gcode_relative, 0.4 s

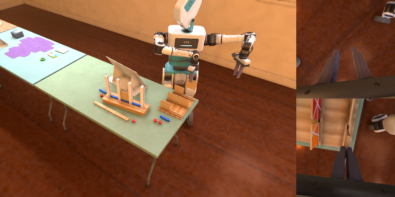R 339 61 224, 0 1 -100, -87 49 0, 5. L 429 401 363, 0 0 -100, -92 -39 0, 32. Base. Camera 1855 -226 1334, -75 -5 -66, -7 100 1

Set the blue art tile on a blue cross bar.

T1 G91 G1 X9.0 Y-70.9 Z42.0 A0.1 B-0.1 C0.8 S0.0
